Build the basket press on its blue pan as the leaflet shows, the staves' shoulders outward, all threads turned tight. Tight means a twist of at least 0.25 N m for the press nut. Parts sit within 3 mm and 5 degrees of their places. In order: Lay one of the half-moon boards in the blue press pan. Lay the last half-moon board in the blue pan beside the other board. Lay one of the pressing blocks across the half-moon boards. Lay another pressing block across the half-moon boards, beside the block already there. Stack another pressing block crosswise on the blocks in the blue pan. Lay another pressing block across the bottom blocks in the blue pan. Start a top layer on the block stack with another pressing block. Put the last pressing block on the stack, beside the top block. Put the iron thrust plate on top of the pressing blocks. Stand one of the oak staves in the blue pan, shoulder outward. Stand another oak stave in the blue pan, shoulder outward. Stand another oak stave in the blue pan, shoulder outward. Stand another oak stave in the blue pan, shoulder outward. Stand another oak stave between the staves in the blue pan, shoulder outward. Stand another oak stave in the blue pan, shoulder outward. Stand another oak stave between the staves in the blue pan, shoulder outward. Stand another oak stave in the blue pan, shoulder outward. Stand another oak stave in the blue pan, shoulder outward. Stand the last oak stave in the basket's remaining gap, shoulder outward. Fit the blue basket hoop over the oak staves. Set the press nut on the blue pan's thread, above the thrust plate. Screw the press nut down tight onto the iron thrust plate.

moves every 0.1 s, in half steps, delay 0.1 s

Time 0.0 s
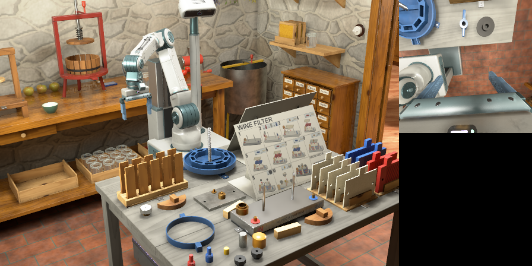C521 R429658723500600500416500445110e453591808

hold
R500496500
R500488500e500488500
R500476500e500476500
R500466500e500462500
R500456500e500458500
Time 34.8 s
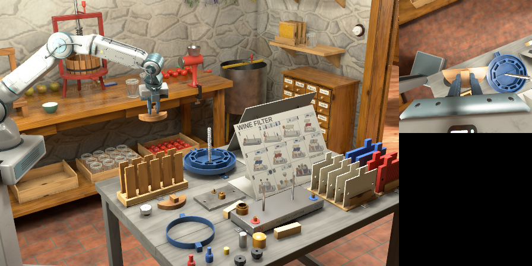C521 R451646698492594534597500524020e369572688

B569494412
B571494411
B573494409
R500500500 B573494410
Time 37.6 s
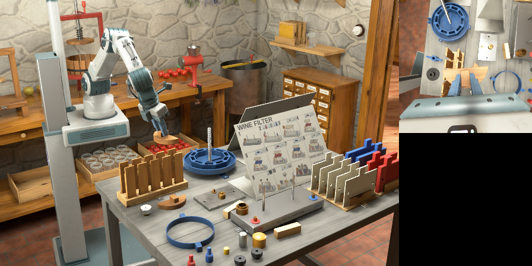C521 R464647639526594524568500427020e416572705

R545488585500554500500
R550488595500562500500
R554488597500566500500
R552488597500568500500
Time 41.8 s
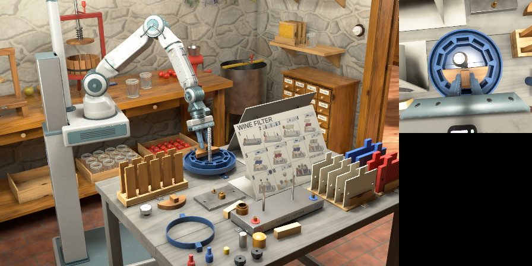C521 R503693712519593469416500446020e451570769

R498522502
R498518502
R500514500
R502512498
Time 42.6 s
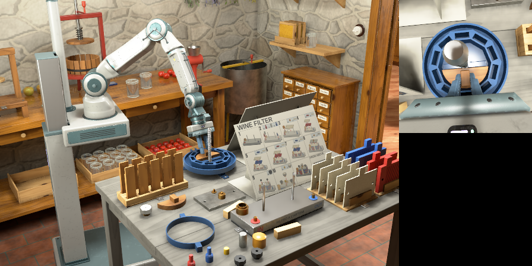C521 R503699712519593470416500446020e454574768

hold
R500504500500500500514
hold
hold
hold
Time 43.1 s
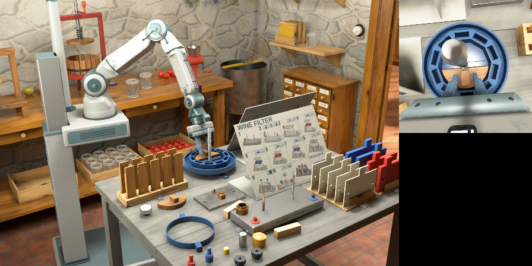C521 R503700712519593470416500446034e454574767

R500484500
R500458500500498500500
R500426500504496500500
R498402500506494504500
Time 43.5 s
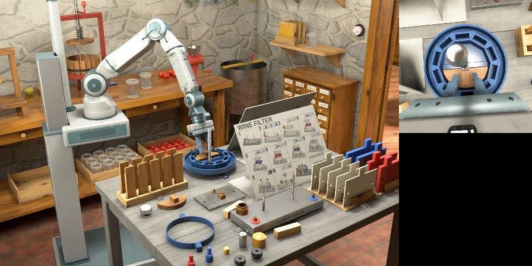C521 R503696712520593470416500446034e452572768

R496388494510494507500
R497384490510494509500
R495386480512492509500
R494390468512490509500
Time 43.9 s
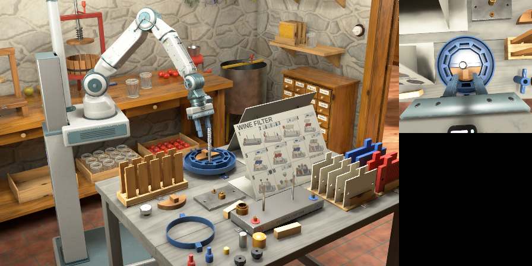C521 R503675711518595476418500442034e442561769

R489412443512490509508
R485446417512492509500
R485496407511492511500
R489548415511490511500
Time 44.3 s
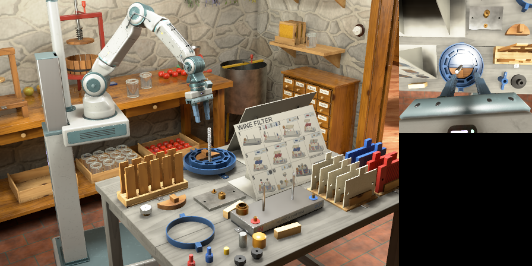C521 R501657701513598484422500437042e436556761

R492586439511490511500e548560435
R492608461512490509500e549566443
R495604480510492507500
R496588492506494504500
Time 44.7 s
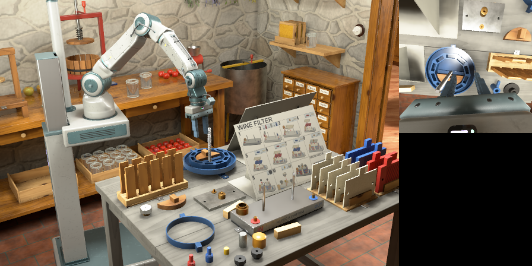C521 R499672688507600493427500432042e444567748

R498558498504496504500
R500528502
R500506500500500500500
hold
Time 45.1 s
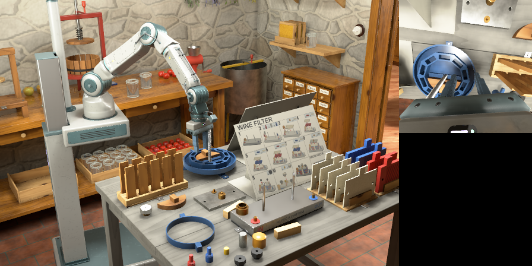C521 R498685687503600497429500430042e449574743

hold
hold
hold
R500500500 B503500496
B510500485
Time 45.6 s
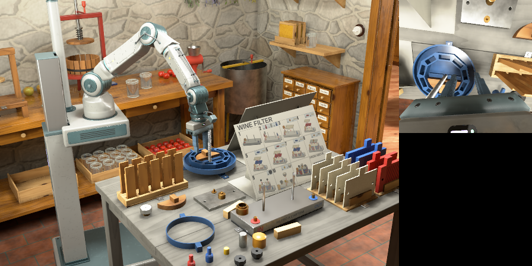C521 R498685687504600496429500430042e449574743

B521499468
R502502498 B532499451
B541498439
R500500498 B547497432
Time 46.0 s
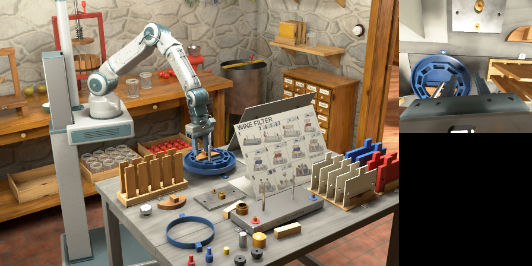C521 R499685677504600496422500437042e454574739

B550497425
R498500498 B550497426
B546497431
B540498440
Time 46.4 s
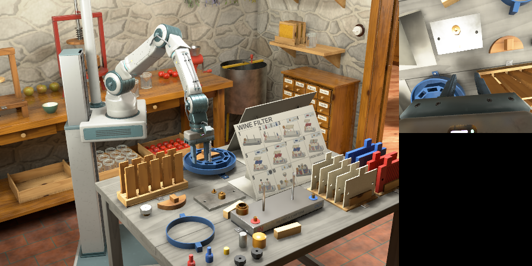C521 R497685657503600495411500454042e465574727

B531498453
R500498502 B521499470
hold
R502498502
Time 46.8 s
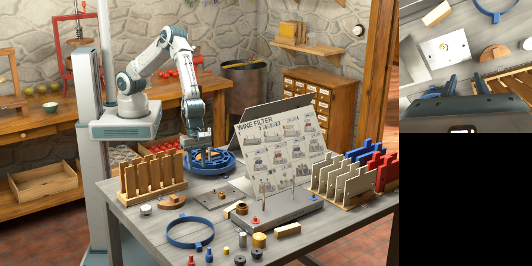C521 R494685645502600495406500465042e472574717

hold
hold
hold
hold
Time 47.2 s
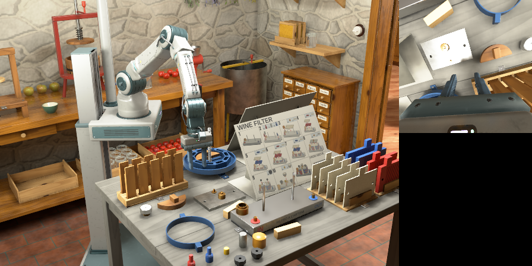C521 R495685645502600495406500465042e472574717

hold
R483508485506496502500 B500500500
R464516468514490505500
R443524449521486509500
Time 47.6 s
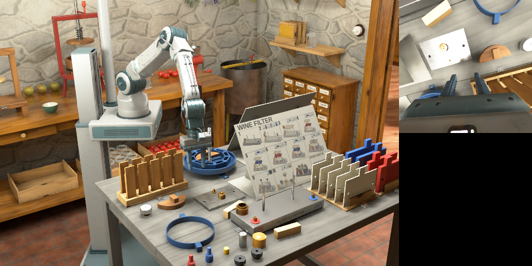C521 R493685644501600497407500463042e472575716

R433526440525484512500
R430528436525484514500
R430528438523484511500
R439524446519486511500
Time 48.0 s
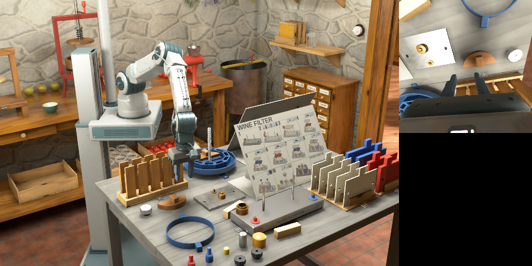C521 R480691632492599514412500453042e467588701

R454518459516488509500
R475510479
hold
R500498500500500500500
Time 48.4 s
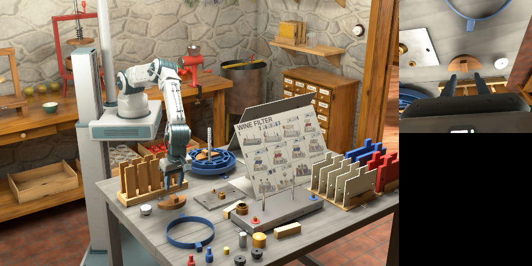C521 R472694625487597522415500447042e462601691

hold
hold
hold
R502524502
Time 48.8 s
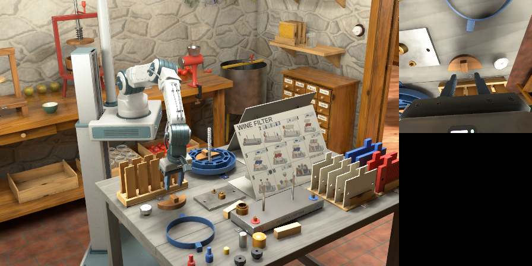C521 R472694625486597522415500447042e462602691

R504548502500498500500
R504564502
R502558500
R500544500
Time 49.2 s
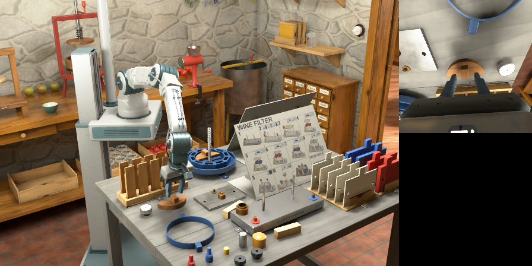C521 R473703625486597522416500446042e463606690

R500530498
R502516500
hold
hold
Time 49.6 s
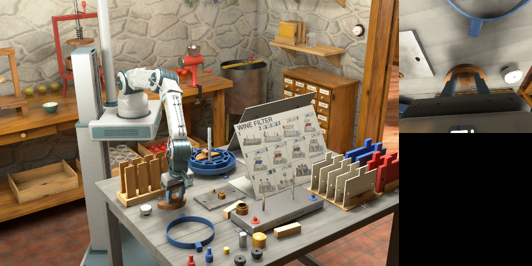C521 R473708625486597522416500446042e463611689

R498498500500500500460
R498498500500500500460
R500500500500500500472
R500500500
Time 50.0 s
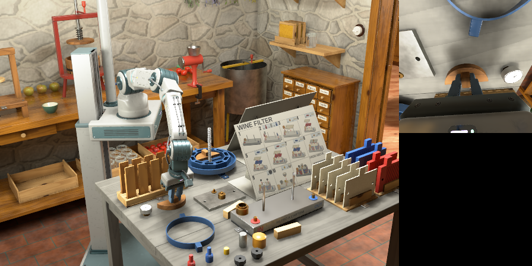C521 R473708625486597522416500446020e463611689

hold
hold
R500470502
R502438502
R504404506
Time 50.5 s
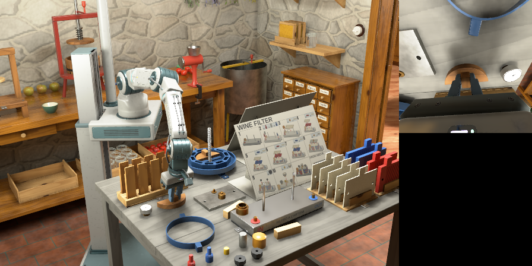C521 R473705625486597522416500446020e463610689

R505394512
R511388519
R516392527
R522398539
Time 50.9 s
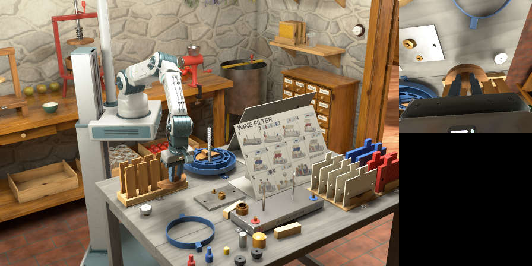C521 R474684628487597522416500446020e463596694

R529406552
R538420568e520428563
R545436581
R551458589
